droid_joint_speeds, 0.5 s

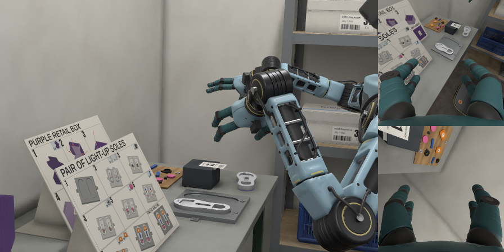R joints 40 75 -25 105 50 -63 5, 600 -457 307, 80 -19 -57, 59 43 68, 112, tips 19 -66 131, 19 66 131, -19 66 131, -19 -66 131. L joints 17 47 17 134 94 -91 78, 412 198 334, 44 -69 -57, -85 -53 0, 85, tips 19 51 131, 19 -51 131, -19 -51 131, -19 51 131. Torso joints 716. Base. Camera 167 1458 592, 27 -94 -19, -96 -28 3

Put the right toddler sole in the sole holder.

[0.19, -0.35, -0.14, -0.77, 0.36, -0.88, -0.53, 0.00, 0.000, 0.000, 0.000, 0.000, 0.000, 0.000, 0.000, 0.000, 0.000, 0.000, 0.000, 0.000, 0.00, 0.00, 0.00, 0.00, 0.00, 0.00, 0.00, 0.23, 0.000, 0.000, 0.000, 0.000, 0.000, 0.000, 0.000, 0.000, 0.000, 0.000, 0.000, 0.000, -0.001, 0.000, 0.000, 0.000]
